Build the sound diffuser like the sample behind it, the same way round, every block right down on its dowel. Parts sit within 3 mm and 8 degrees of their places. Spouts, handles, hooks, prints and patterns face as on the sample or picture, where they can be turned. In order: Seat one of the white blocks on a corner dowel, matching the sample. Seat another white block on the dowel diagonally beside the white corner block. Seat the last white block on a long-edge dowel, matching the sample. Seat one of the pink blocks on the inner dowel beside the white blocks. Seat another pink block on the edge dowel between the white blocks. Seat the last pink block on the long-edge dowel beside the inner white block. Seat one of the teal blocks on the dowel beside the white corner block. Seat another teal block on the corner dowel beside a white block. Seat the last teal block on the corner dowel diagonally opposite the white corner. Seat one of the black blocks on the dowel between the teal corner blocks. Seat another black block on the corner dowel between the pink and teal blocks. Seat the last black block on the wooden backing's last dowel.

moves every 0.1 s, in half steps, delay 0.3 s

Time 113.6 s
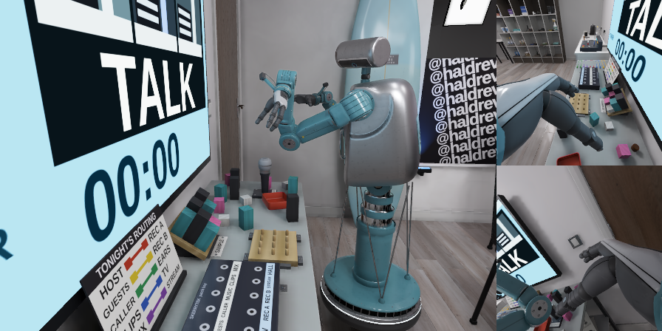C515 R563534661465523409406489533096t515488623i521606624m504606625e651578716 L511539525441579481469500595096t515512623i521394624m504394625e544564593

hold
R500494500e502492503 L502494499e504492505
R502482499e508474507 L502482499e510474513
R503466498e513452508 L502466499e518454517
R504452499501500502500e513440508 L503454500501500502500e519442516
R502444499e508436507 L502444499e515434514
R500450500e508442504 L500450500e517440510
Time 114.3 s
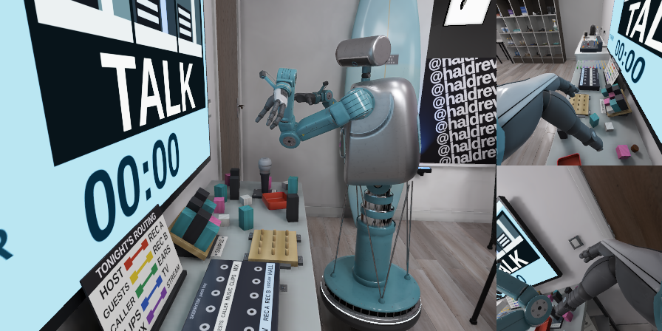C515 R563531661465523409406489533096t515488623i521606624m504606625e651575717 L511537525441579481469500595096t515512623i521394624m504394625e545562594

R498454501e508444501 L500456500e519446508
R500456500e509448498 L500458500e520450507
R500458500e509448498 L500456500e519448506
R498460501e509448498 L498458501e519448506
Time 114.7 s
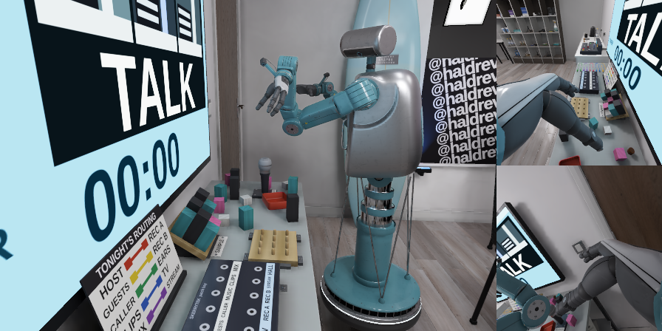C515 R563520661465523409406488533096t515488623i521606624m504606625e653562718 L512526525441578481469499595096t515512623i521394624m504394625e548549597

R498460501e508446501 L498458501e519448508
R498464501e510450500 L498464501499500498500e520452507
R498478501499500498500e515458496 L498476501e524462509
Re510476497 L498492501e516480508
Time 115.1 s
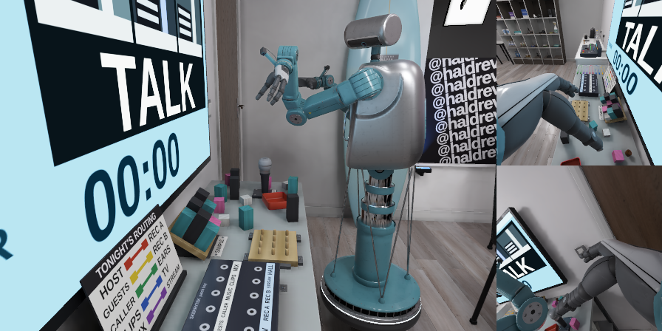C515 R563511661465523409406488532096t515488623i521606624m504606625e655551718 L512517525441578481469499595096t515512623i521394624m504394625e552538598

R498500501 L498500501
hold
hold
hold
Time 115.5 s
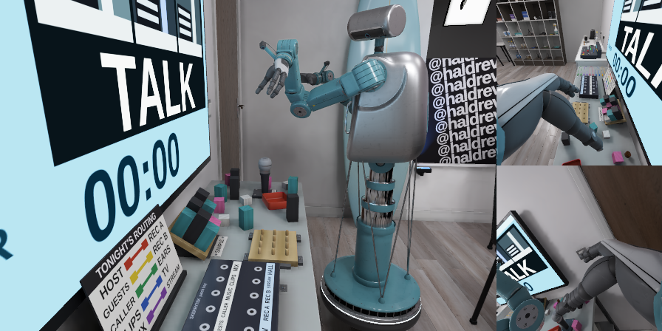C515 R563507661466523409406489533096t515488623i521606624m504606625e658543717 L512513525441579481469500595096t515512623i521394624m504394625e557530600

hold
B500503501
B500510504
B499519509
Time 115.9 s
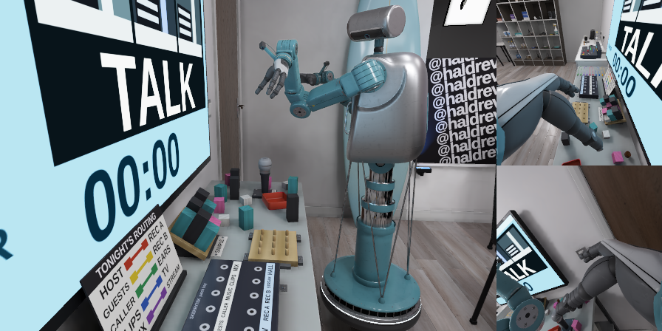C515 R563507661466523409406489533096t515488623i521606624m504606625e657543718 L511513525441579481469500595096t515512623i521394624m504394625e556530600

B498528513
B498536517
B498544520
B497550523
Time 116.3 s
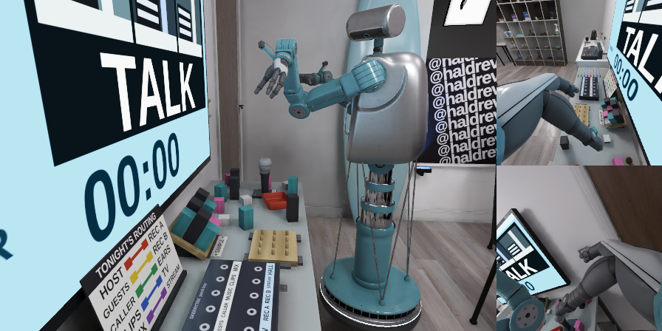C515 R559507655467523408406489531096t515488623i521606624m504606625e654543714 L510512518442579480467500594096t515512623i521394624m504394625e555530595

B497556526
B496561528
B496565530
B495567531
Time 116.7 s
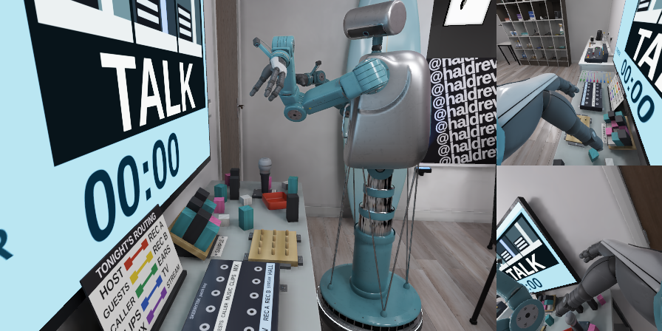C515 R547507631473523406404489525096t515488623i521606624m504606625e639543698 L507513492443579476461500592096t515512623i521394624m504394625e547530573

B495569532
B495569532
B496569532
B496567531
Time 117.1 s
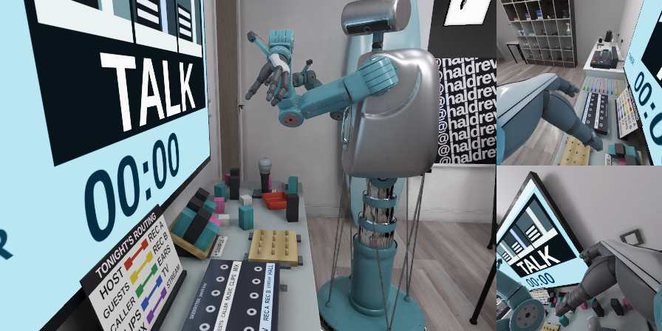C515 R532507595482523404402489516096t515488623i521606624m504606625e618543671 L505513453446579471453500588096t515512623i521394624m504394625e538530539

B496563530
B496559528
B497554525
B497548522
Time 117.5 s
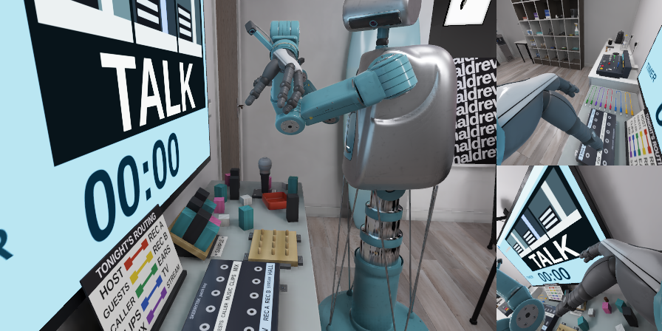C515 R520507557491523403401489506096t515488623i521606624m504606625e598543640 L507513412449579466445500583096t515512623i521394624m504394625e531530501

B498541519
B498533515
B499524511
B499516508
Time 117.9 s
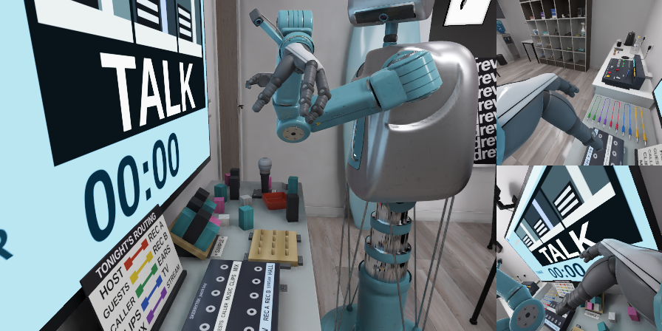C515 R514507526498523403401489499096t515488623i521606624m504606625e585543615 L511513381451579462439500579096t515512623i521394624m504394625e529530470

hold
hold
hold
hold
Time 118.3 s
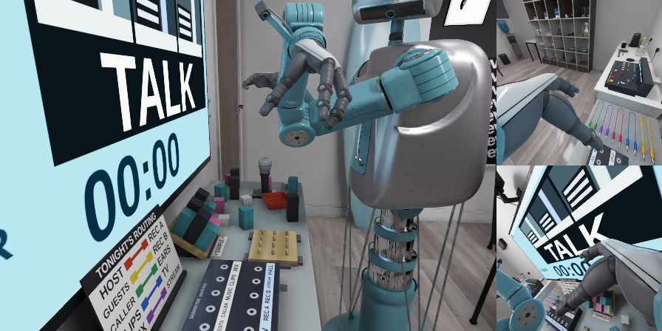C515 R512507514502523403401489496096t515488623i521606624m504606625e579543602 L514513369452579461436500577096t515512623i521394624m504394625e528530455

hold
hold
hold
hold
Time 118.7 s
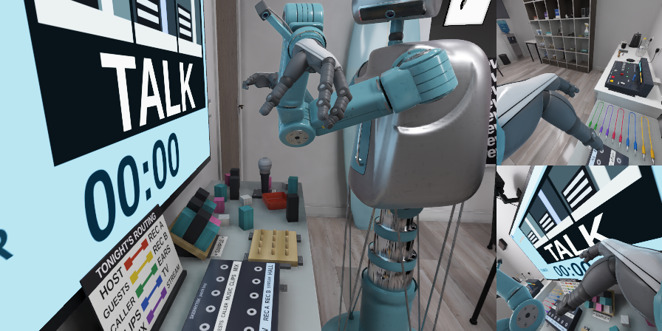C515 R512507515501523403401489496096t515488623i521606624m504606625e579543602 L514513369452579461436500577096t515512623i521394624m504394625e529530455

Le499510488
Le498520474
Lt500499500i500501500m500501500e499526466
L502506499494494499500t500494501i500506501m500507500
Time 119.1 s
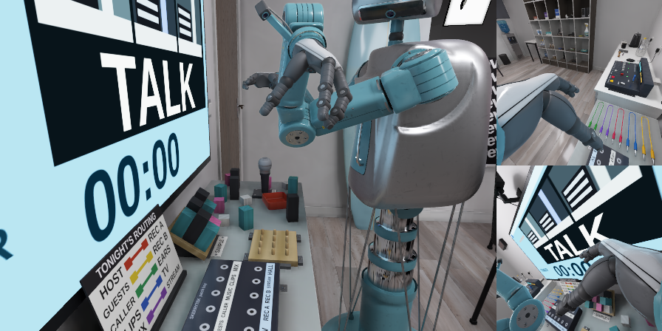C515 R512507514501523403401489496096t515488623i521606624m504606625e579543602 L514513369452579461436500577096t515512623i521394624m504394625e529530455

L503514498490486500500t500489501i500511501m500512500
L503522498483480498500t500485501i500514501m500512500
L505526496478476497500t500487500i500512500m500512500
L505530494474476495500t500489500i500511500m500512500
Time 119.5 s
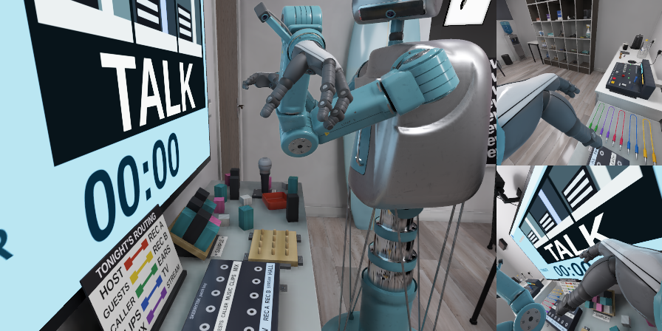C515 R512507514501523403401489496096t515488623i521606624m504606625e579543602 L514513369454578457434502575094t515508624i521399625m504398625e529535450

L505532494471476494500t500494500i500503500m500503500
L507534492470478493500t500498500m500501500
L505534494468482491500t500498500i500501500m500501500
L504534492467486490500t500487499i500509499m500506499
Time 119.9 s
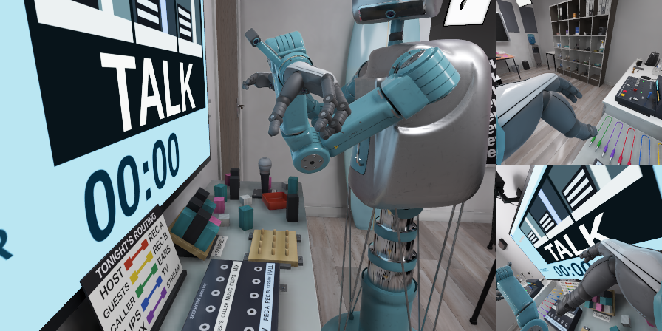C515 R512507514501523403401489496096t515488623i521606624m504606625e579543602 L516519367465570438423515561063t515492624i521415626m504414625e536546450

L506534491466490488500t500499500i500502500m500503500
L506534491465494486500
L506536491465498486500i500497500
L506536491464502485500
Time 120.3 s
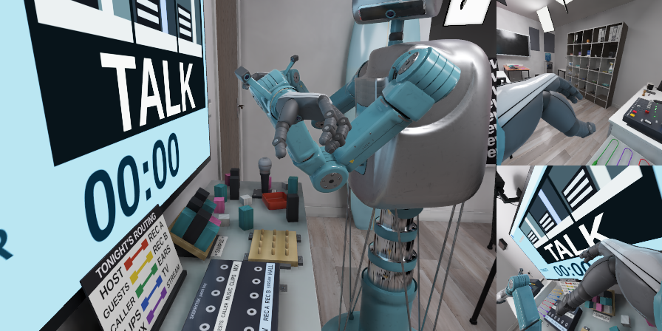C515 R512507514501523403401489496096t515488623i521606624m504606625e579543602 L517525365477555419418533546051t515485624i521419625m504417625e547558447

L507534492465504484500
L507532492467508482500
L506532491468512484500
L507532490470514483500
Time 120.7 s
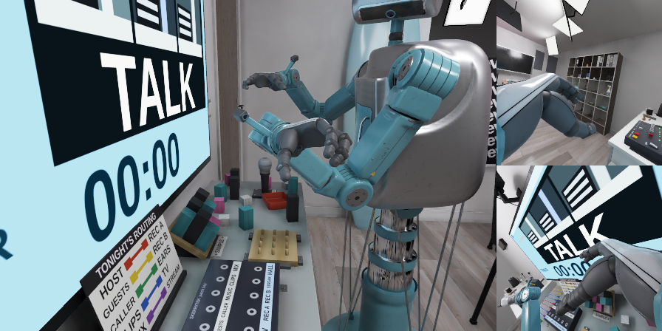C515 R512507514501523403401489496096t515488623i521606624m504606625e579543602 L519532363483534407422552534058t515489624i521417625m504416625e561568442

L508530491471516482500
L508530491473520480500
L507528492474522482500
L508526491476522481500
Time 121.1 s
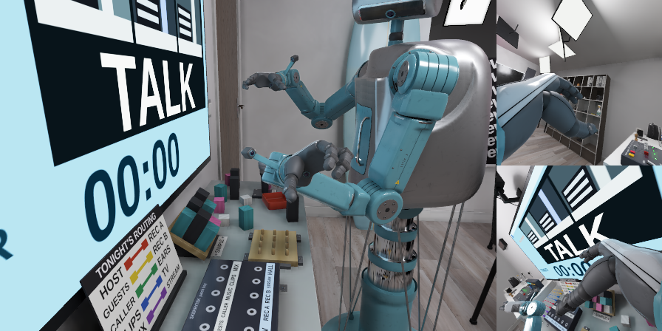C515 R512507514501523403401489496096t515488623i521606624m504606625e579543602 L520537361478514404432568526058t515490624i521417625m504416625e576575435

L510526493477524480500
L510526493480524477500
L510524493482526479500
L508522491483526478500
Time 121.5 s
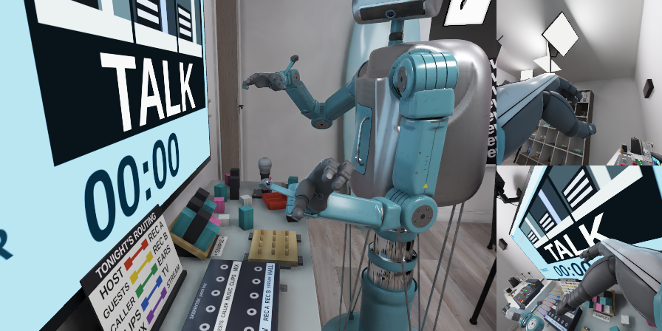C515 R512507514501523403401489496096t515488623i521606624m504606625e579543602 L521543359464500407446581521058t515490624i521417625m504416625e592577427

L507520492485526476500
L508520494486526475500
L508520494488528477500e566466445
L510520493489528476500e563460445
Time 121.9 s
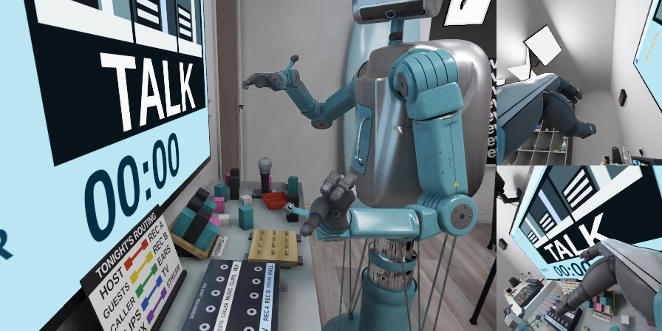C515 R512507514501523403401489496096t515488623i521606624m504606625e579543602 L522548358446496416464592518058t515490624i521417625m504416625e608575417

L508520494491526474500e559458448
L508518494494526472500
L508516494493526470500
L508516494496524471500
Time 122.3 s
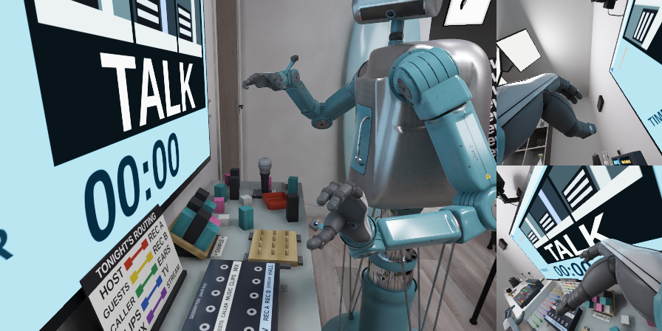C515 R512507514501523403401489496096t515488623i521606624m504606625e579543602 L523552357430500428484598515058t515490624i521417625m504416625e622568407

L508518497497522470500
L506516498497522470500
L505516496498522467500
L506514495500520467500
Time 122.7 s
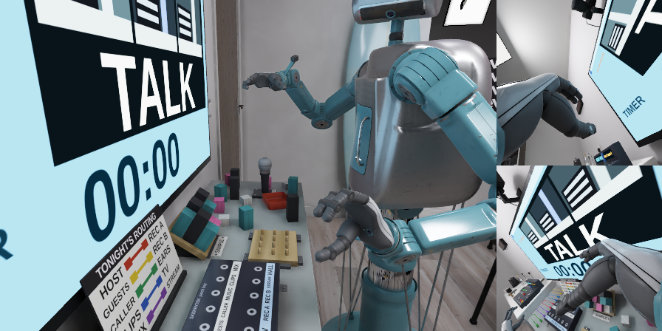C515 R512507514501523403401489496096t515488623i521606624m504606625e579543602 L524556356420513442507599512058t515490624i521417625m504416625e633558397

L508514497502518466500
L504514499502516466500
L503516500501514464500e520468493
L502514499502512463500e517500522
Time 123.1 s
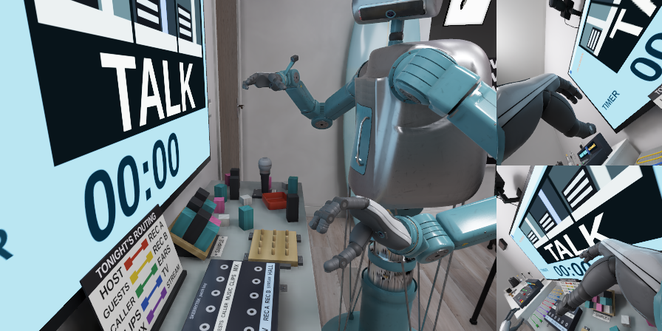C515 R512507514501523403401489496096t515488623i521606624m504606625e579543602 L526560356417532454532594508058t515490624i521417625m504416625e640547389

L503514498504510462500e508546564
L503510500503508468500e482598609
L504512505503506470500e458604607
L504516505504504469500e455570566
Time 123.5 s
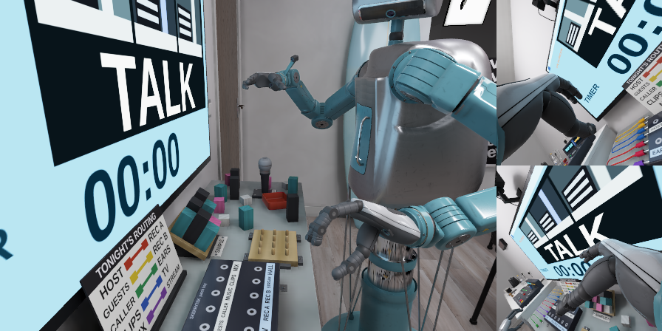C515 R512507514501523403401489496096t515488623i521606624m504606625e579543602 L526564356425554462556582505058t515490624i521417625m504416625e644541388

L502518503505502466500e461540524
L501516502505500464500e466526501
L501518502506498461500e466520488
L501518502506496461500e466516478
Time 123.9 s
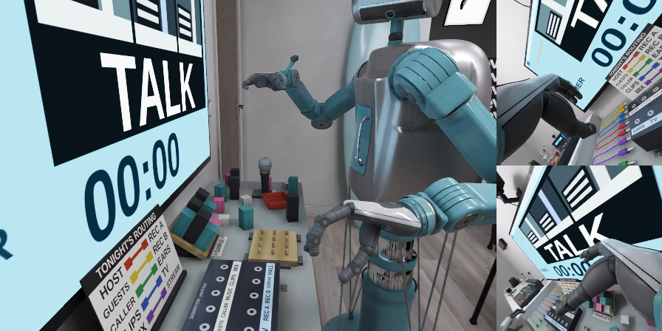C515 R512507514501523403401489496096t515488623i521606624m504606625e579543602 L527567357437570466573568504058t515490624i521417625m504416625e639558406

L501518504504494462500e469510468
L501518504504492462500e472502459
L501518504504488462500e466502458
L501518504502486463500
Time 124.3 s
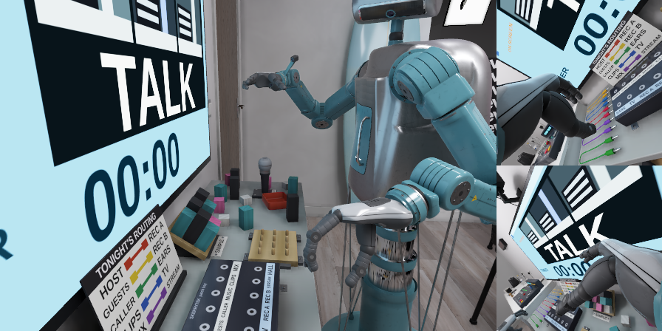C515 R512507514501523403401489496096t515488623i521606624m504606625e579543602 L529572357459585468589545508058t515490624i521417625m504416625e631563404

L499518506502486466500
L499516506500486467500
L501516504500484470500
L500516503501484474500
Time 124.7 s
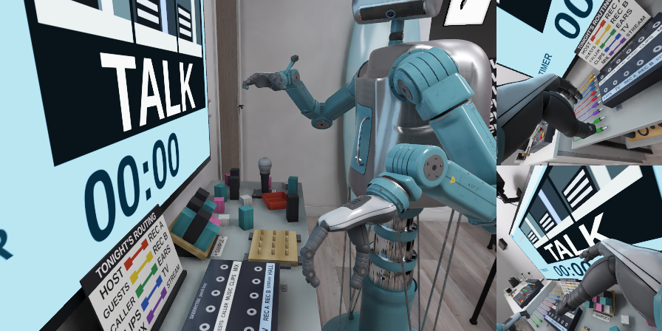C515 R512507514501523403401489496096t515488623i521606624m504606625e579543602 L530576358486593467597520516058t515490624i521417625m504416625e624564396

L500510503500490483500
hold
hold
hold
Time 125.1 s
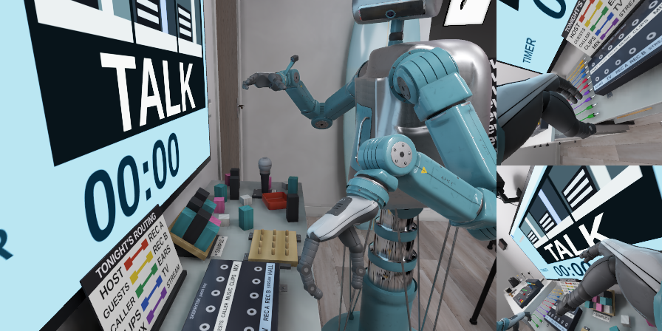C515 R512507514501523403401489496096t515488623i521606624m504606625e579543602 L531579359508594467596501527058t515490624i521417625m504416625e615564390

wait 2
R504496495495498496500
R509492488484496489500e500500500
R516484481473492480500e502500503
R520476477461488472500e504500502
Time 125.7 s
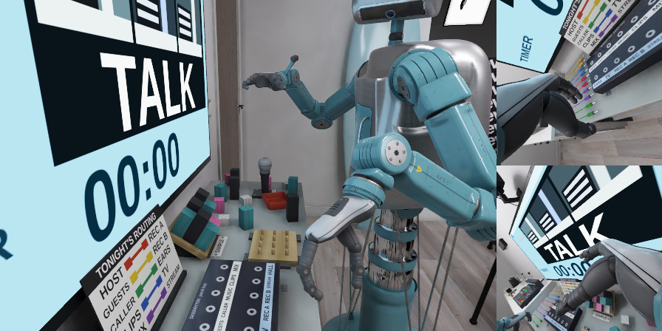C515 R512507514501523403401489496096t515488623i521606624m504606625e579543602 L531579359510594467596500527058t515490624i521417625m504416625e613564389

R525470476451484462500e504502499
R525464476441482452500e506502501
R523462480431480439500e506502501
R516460491425476427500e506504501
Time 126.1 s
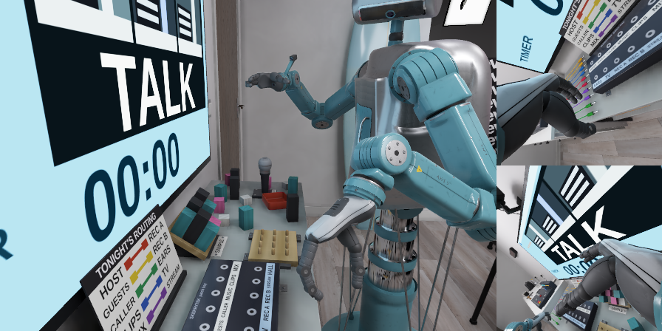C515 R515503511509504400400500491096t515488623i521606624m504606625e579543602 L531579359510594467596500527058t515490624i521417625m504416625e613564389

R504466502416474415500e506504501
R487476512411474405500e507504502
R471494522406474395500
R458518531404474389500
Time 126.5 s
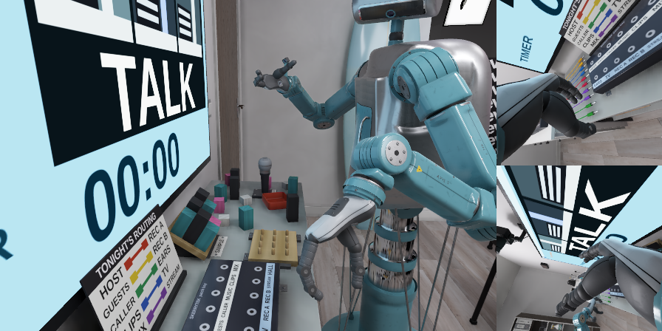C515 R520493507513453413411532469096t515488623i521606624m504606625e580544602 L531579359510594467596500527058t515490624i521417625m504416625e613564389

R446550535402478383500e510504503
R440584537400484377500e508500504
R448618537401490375500e509498506
R461648532402498376500e511500504
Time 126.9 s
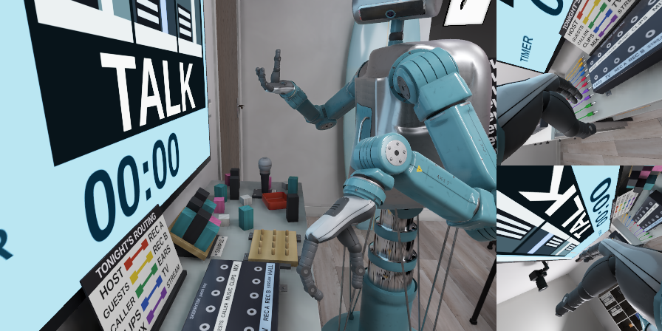C515 R513490513472412461453548425096t515488623i521606624m504606625e582545602 L531579359510594467596500527058t515490624i521417625m504416625e613564389

R482666529407508380500e510500503
R506676525413518385500e508502504
R532682523421528389500e508502504
R556674521432534396500e507500502
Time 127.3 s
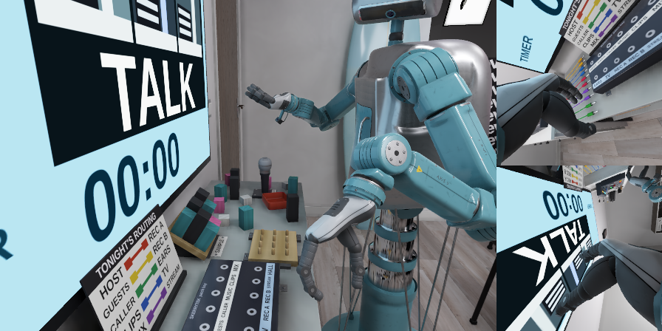C515 R500515523410458509487505401096t515488623i521606624m504606625e584545602 L531579359510594467596500527058t515490624i521417625m504416625e613564389

R574660519443540405500e507500502
R587640519456544415500e506500501
R591618521466544425500e506500501
R588596521477540437500e506500501
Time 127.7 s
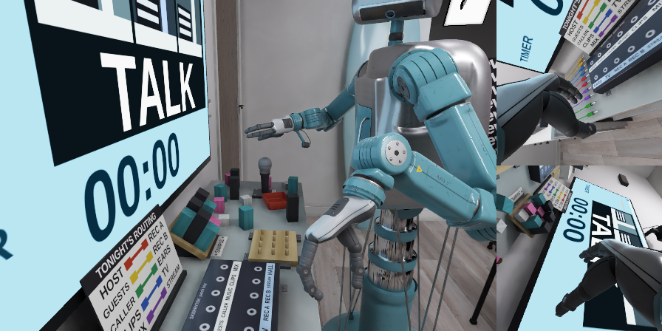C515 R506555528414545526458469415096t515488623i521606624m504606625e586546603 L531579359510594467596500527058t515490624i521417625m504416625e613564389

R582574519486536448500e504502502
R568554517490530460500e503502500
R552538513494522469500e501502502
R534522509498514481500
